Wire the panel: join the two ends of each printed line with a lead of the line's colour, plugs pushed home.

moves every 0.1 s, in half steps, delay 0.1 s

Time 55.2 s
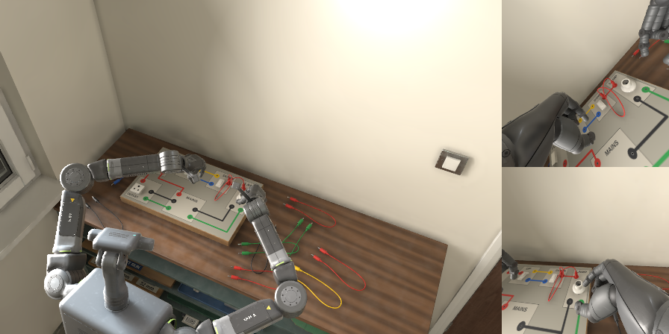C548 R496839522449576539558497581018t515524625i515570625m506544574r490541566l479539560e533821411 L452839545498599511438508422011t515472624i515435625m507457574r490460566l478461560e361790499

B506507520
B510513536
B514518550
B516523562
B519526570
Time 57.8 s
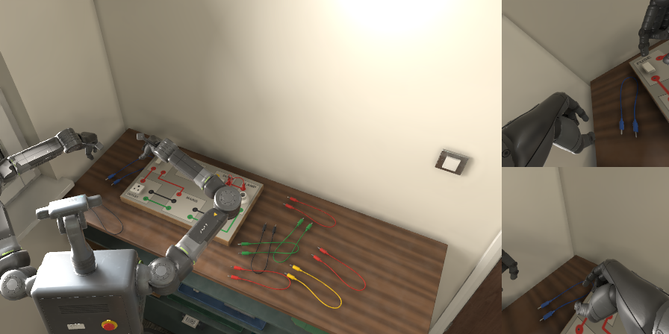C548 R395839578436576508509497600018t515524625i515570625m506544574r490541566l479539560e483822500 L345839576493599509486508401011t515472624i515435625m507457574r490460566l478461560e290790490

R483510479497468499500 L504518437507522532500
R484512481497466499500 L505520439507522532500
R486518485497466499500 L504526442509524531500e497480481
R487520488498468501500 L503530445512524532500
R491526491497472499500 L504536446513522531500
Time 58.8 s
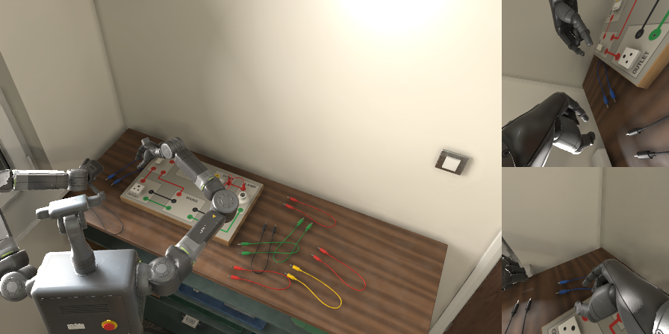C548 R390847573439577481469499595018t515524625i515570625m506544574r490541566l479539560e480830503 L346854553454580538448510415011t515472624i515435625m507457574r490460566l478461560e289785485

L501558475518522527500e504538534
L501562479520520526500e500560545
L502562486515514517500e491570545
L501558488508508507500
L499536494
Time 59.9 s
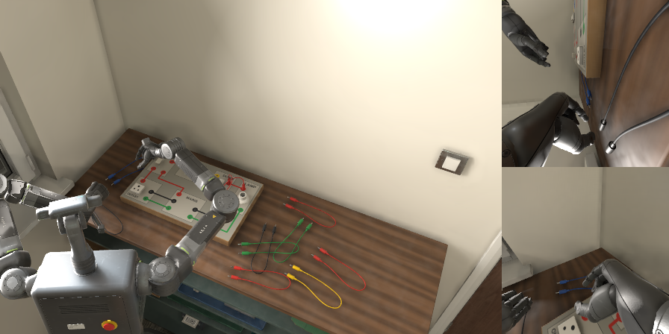C548 R391847573439577481469499595018t515524625i515570625m506544574r490541566l479539560e480830503 L346872549448564556433511426011t515472624i515435625m507457574r490460566l478461560e289798494

R497498499 L498498501
hold
hold
hold
L502516499501502502500e495528512
L504532498501504502500e491546518
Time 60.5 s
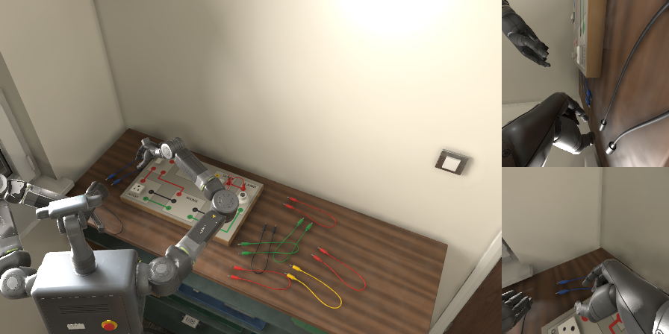C548 R391847573439577481469499595018t515524625i515570625m506544574r490541566l479539560e480830503 L346873549448564557433511426011t515472624i515435625m507457574r490460566l478461560e289799495

L502540499e496548520
L500530500e501532515
L500522500
L501516497
L499510498
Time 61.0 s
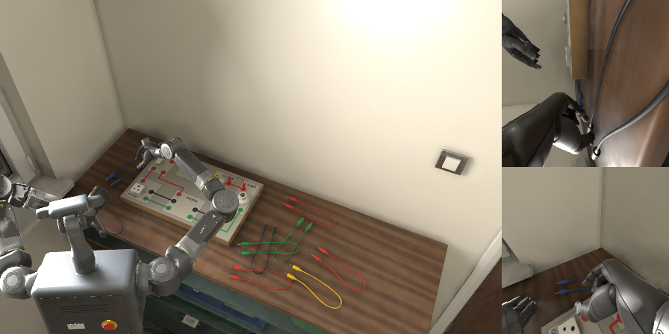C548 R390847573439577481469499595018t515524625i515570625m506544574r490541566l479539560e480830504 L347880549448564557432510427011t512472624i515435625m507457574r490460566l478461560e289807498

L497506499500500500500t504500500
hold
Lt506501500
Lt507501501
Lt505496501i500504501
Lt504496501i500504500
Lt504495500i500505500
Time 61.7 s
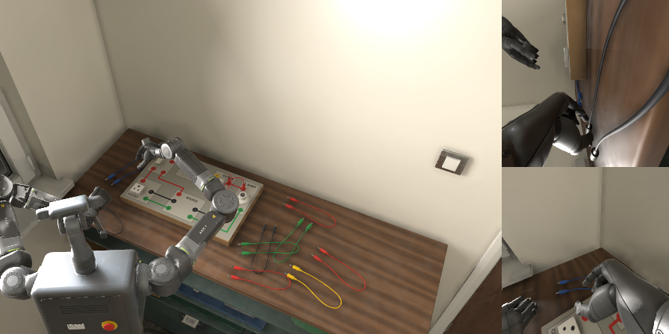C548 R391847573439577481469499595018t515524625i515570625m506544574r490541566l479539560e480830504 L347880549448563557432510427010t511471624i515436626m507457574r490460566l478461560e289807498

Lt504494500i501507500
R499498498 Lt505494500i501505500
Lt504494500i501507500
Lt504494500i501508499
Lt504498500i501506499
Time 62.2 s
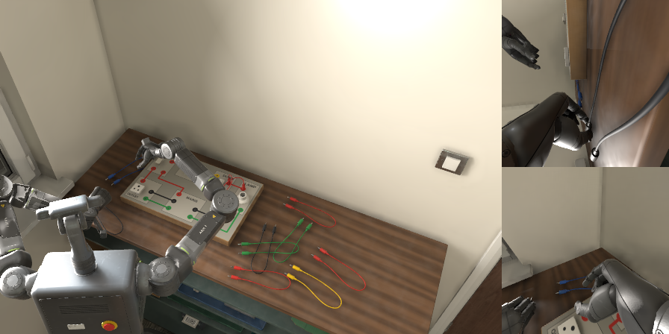C548 R391847573439577481469499595018t515524625i515570625m506544574r490541566l479539560e480830504 L347880550448563558432511428002t511466625i515441627m507457574r490460566l478461560e289807498

Lt504488496i502514495m500500498r500500499l501500499
Lt506478491i505524489m500500497r500500497l501500497
Lt506471487i506530484m500500497
Lm500500497r500500497l501500497
L496494497i506531485m500500497r500500497l501500497
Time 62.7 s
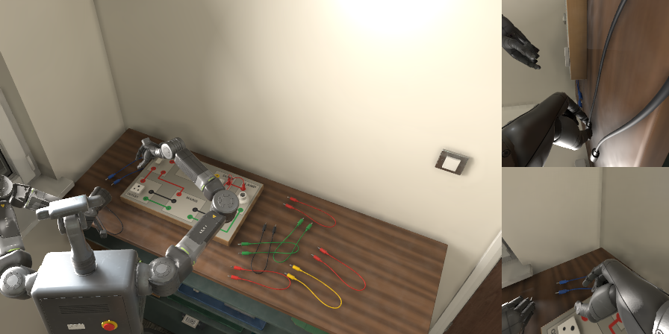C548 R391847573439577481469499595018t515524625i515570625m506544574r490541566l479539560e480830504 L347880550448563558432511428000t512463624i516442626m507457571r490460563l479461557e289807498

L498474496m500500497
L496444497502500504500m500500497r500500497l500500498
L500418500506498508500t507480493i504523490m500500497r500500497l500500498e503448479
L498402501510496515500t507487496i502515494m500500497l500500498e514432475
L500394504511496517500m500500497r500499498l500499498e520430472
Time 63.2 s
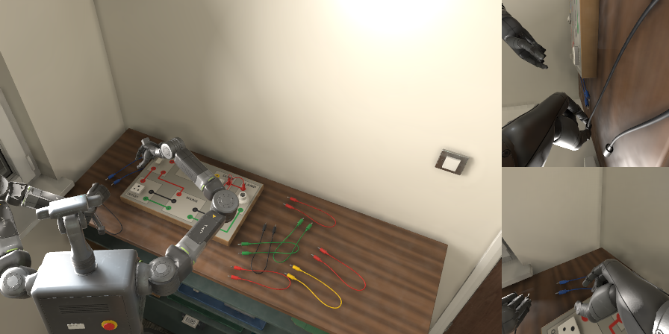C548 R390847573439577481469499595018t515524625i515570625m506544574r490541566l479539560e480830503 L346870550446560559432510427000t510464624i516444626m507457567r490460559l479461554e289799494

L497390508512496519500m500500497e515434468
L496392511512496519500i502514495m500499498r500499499l500499499e512440467
L495392512513498521500e512446465
L494390514513498521500t503485495m500499499r499499499l500499499e512448465
L494390514512498519500e511452463
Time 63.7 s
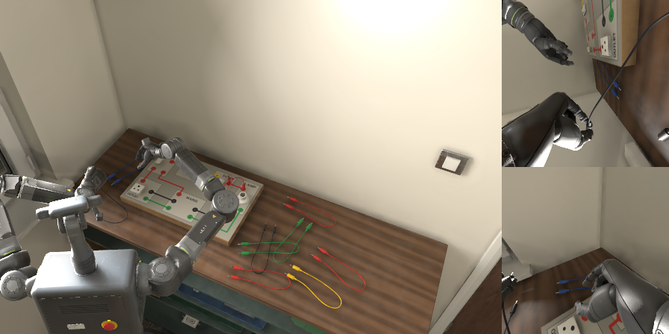C548 R391847573439577481469499595018t515524625i515570625m506544574r490541566l479539560e480830504 L345844553436545562433507426001t513465624i516443626m507456563r491459557l479460552e292784486

L495388516512496519500
L494390514512498519500r500498499l500499500
L492392515513498521500e502476477
L492392515513498521500e496486484
L492390515513498521500t502485496e501486484
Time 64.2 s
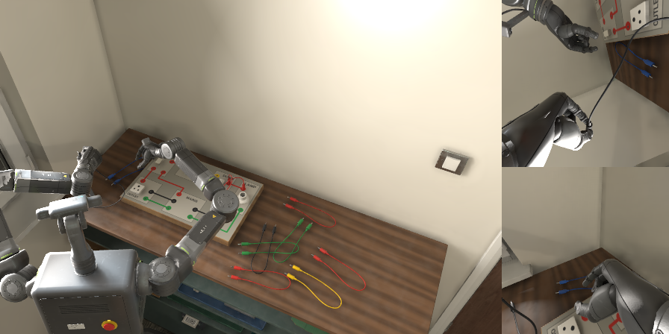C548 R391847573439577481469499595018t515524625i515570625m506544574r490541566l479539560e480830503 L344817557429528565433503426001t513465624i516443626m507455563r490457556l478458551e293776479

L494390514513498518500e500490487
L493390513513498518500t502482494i503518493e499492489
R487504493 L494392510511498517500t504479492i504521491
R467518488499500498500 L495396507509500513500t504477491i504523490e501494493
R445534479 L497404504506500508500t505475490i505526488e499498498
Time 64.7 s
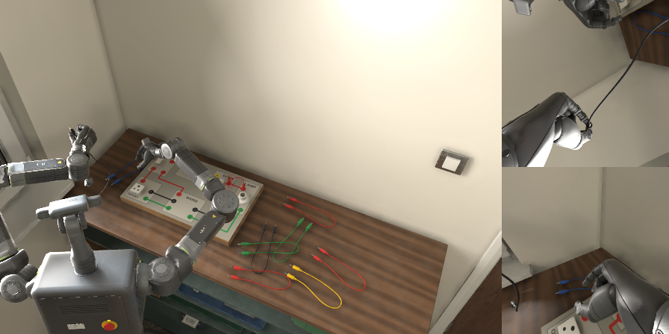C548 R389848573439577481469499595018t515524625i515570625m506544574r490541566l479539560e479831504 L342791561425512565434500425000t512464624i516443626m507455563r490457556l478458551e293774476

R434544475497498499500 L495414503t505473488i505528486
R431550474e472510516 L495426503501500502500t507472488i504530485
R436552476500498500500 L499438498t508475490i504527487
R445548479 Lt509482494i502520492l500500499e500508509
R453542481 L500500496t510487496i501514495
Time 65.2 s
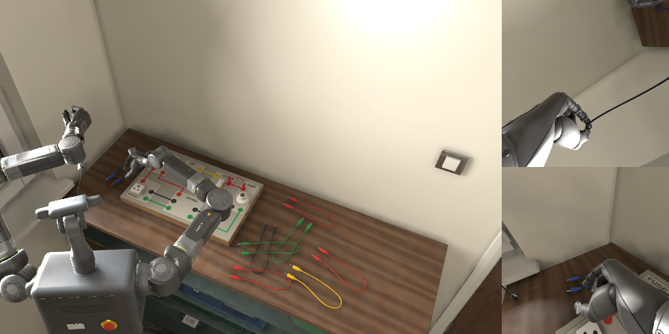C548 R375859568439577479468501595018t515524625i515570625m506544574r490541566l479539560e473833508 L342773561425508565434500425000t508463624i518445626m507455563r490457556l478458551e294773475

R466532486 L497524499
R480516492 Lt510489497i493513494
Lt511488497i500515494
R501498497500500500500 Lt507485496
Lt504484495i502514495
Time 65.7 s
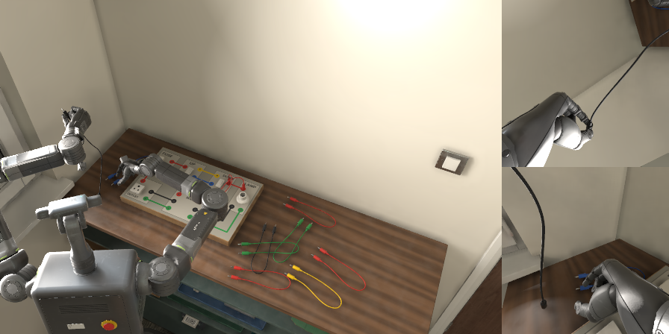C548 R369865566439577479468500595018t515524625i515570625m506544574r490541566l479539560e471835509 L342776561425508566434500425002t515466625i517444626m507455563r490457556l478458550e293775477

hold
Lt501484495
hold
hold
Lt500484495
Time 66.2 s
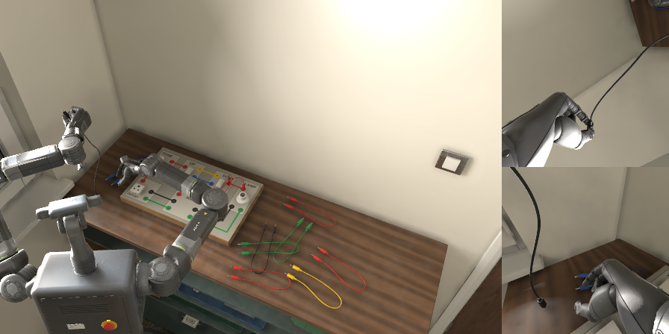C548 R369865566439577479468501595018t515524625i515570625m506544574r490541566l479539560e471835509 L342776561425508566434500425001t516466625i516444626m507455563r490457556l478458550e293775477

hold
hold
hold
hold
hold
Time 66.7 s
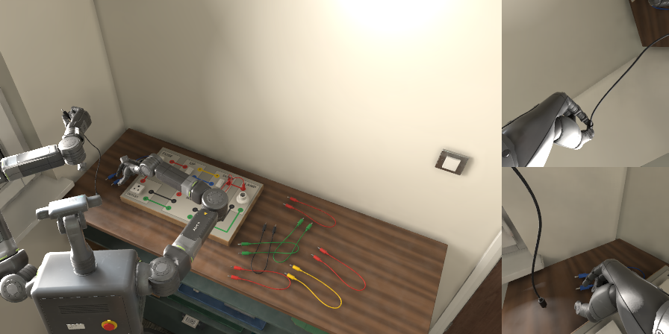C548 R369865566439577479468501595018t515524625i515570625m506544574r490541566l479539560e471835509 L342776561425508566434500425001t515466625i516444626m507455563r490457556l478458550e293775477

R483516484498494501500t500497500i499503500
R466534468496488500500 Lt499484495
R446544455494484501500
R441536454494484501500i500501500
R440528456496486500500e462510514
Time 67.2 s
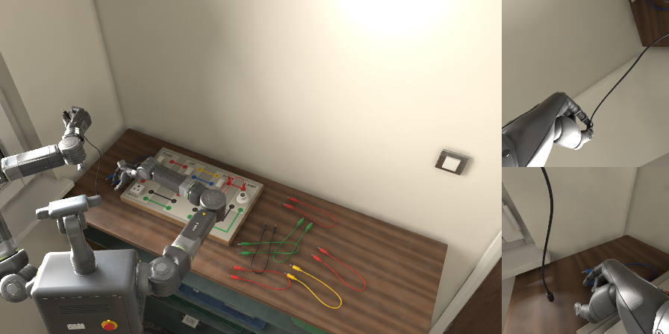C548 R362871560441576472461503592022t515521625i515573625m506544575r490541566l479539560e467839510 L342776561425508566434500425001t512465625i516444626m507455563r490457556l478458550e293775477

R445518463496490500500
R452508471 Lt505485495
R462502479
R477498485
hold
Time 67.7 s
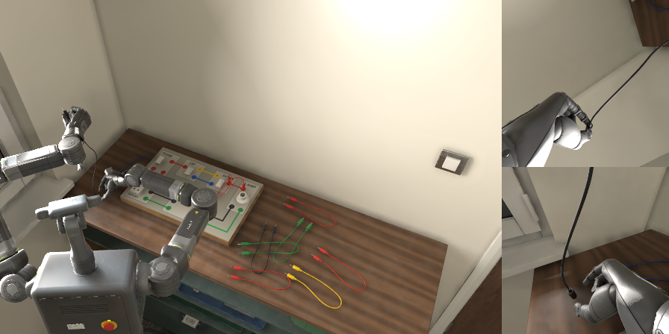C548 R351874553443575467456506590022t515521625i515573625m506544575r490541566l479539560e460839513 L342776561425508566434500425001t511465624i516444626m507455563r490457556l478458550e293775477

hold
hold
hold
hold
hold
hold
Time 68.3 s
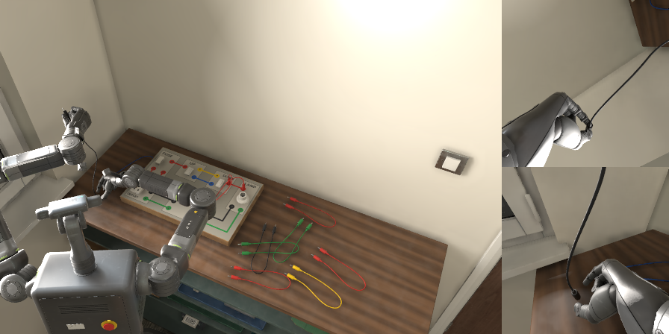C548 R350874553443575467456506590022t515521625i515573625m506544575r490541566l479539560e460839513 L342776561425508566434500425001t511465624i516444626m507455563r490457556l478458550e293775477

hold
R496496493513500498500t500502500i500499500
R493496486525500496500t501509499i501492499m500500499r500500499l500500499
R487496479531500495500t500503500i500498500r500499500l501500500
R487498479529500495500t500506499i500494499l500500499
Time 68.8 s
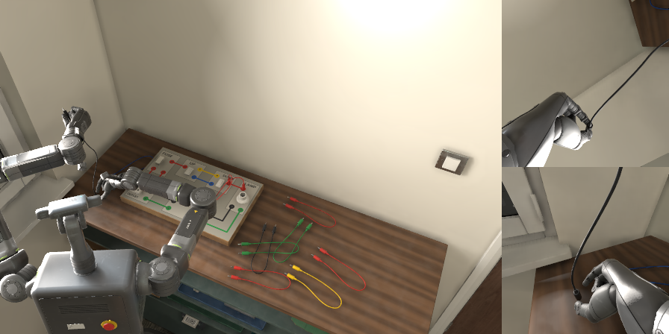C548 R349874551444580477456495590015t515526624i516568625m506544574r490540565l479539559e461838513 L342776561425508566434500425001t511465624i516444626m507455563r490457556l478458550e293775477

R491498487519500497500t500498500i499500500r500500501l500500501
Rm500500501
R499498498
Rt500502500i500499500
Rt500504500i500496500 L501498497
Rt500504500l500500499
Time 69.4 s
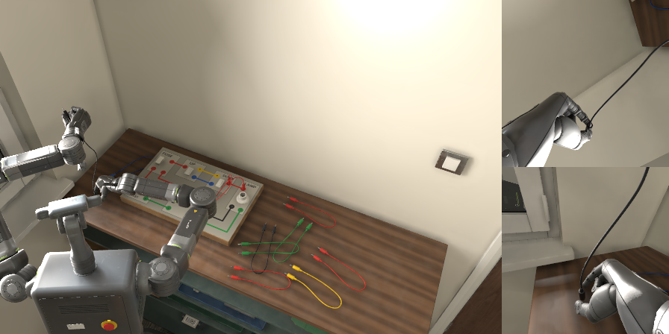C548 R348874550445582483456489589015t515526624i515568625m506543574r490540566l479539560e461838513 L342776561425508566434500425001t511465624i516444626m507455563r490457556l478458550e293775477

Rt500504500i500496500 Lt506485495
Rt500503500i500496500
Rt500503500
Rt500503500i501496500
Rt500503500i501496500
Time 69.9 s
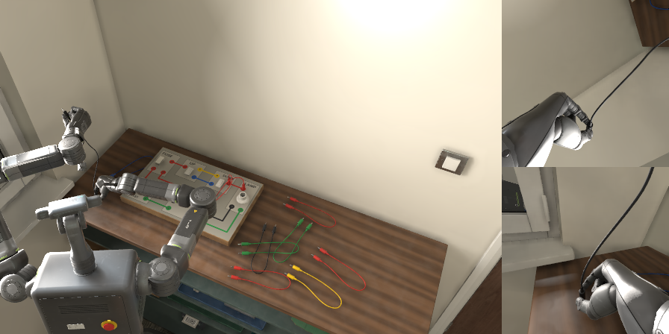C548 R348874550445582483456489589007t515531624i515562625m506544575r490540566l479539559e461838513 L342776561425508566434500425001t513465624i516443626m507455563r490457556l478458550e293775477

Rt499503500i500496500
Rt500504500i500496500
Rt500504500i500496500
Rt500499500i500498500
Rt500507497i501492497m500500498r500500499
